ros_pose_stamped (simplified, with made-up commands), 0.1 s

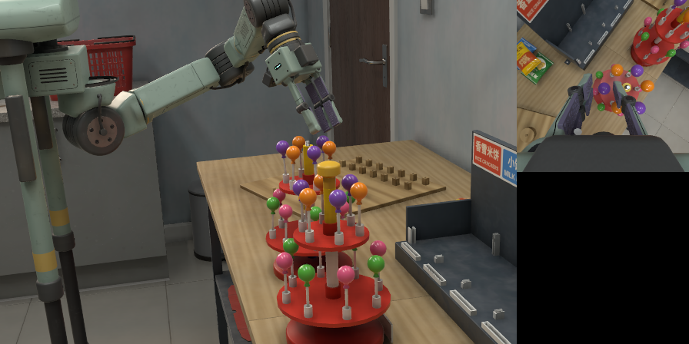R 662 -328 277, 29 -44 -85, -83 -56 1, 34. Base. Camera 358 -1520 544, 14 95 -28, 98 -17 -6
pose: {position: {x: 0.6625, y: -0.3279, z: 0.2769}, orientation: {x: 0.851, y: -0.448, z: 0.239, w: 0.131}}
gripper: {position: 0.0343}
base: {forward: 0.0000, left: 0.0000, turn_left: 0.000}

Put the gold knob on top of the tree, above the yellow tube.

pose: {position: {x: 0.6644, y: -0.3108, z: 0.2810}, orientation: {x: 0.885, y: -0.387, z: 0.234, w: 0.107}}
base: {forward: 0.0001, left: -0.0001, turn_left: 0.000}
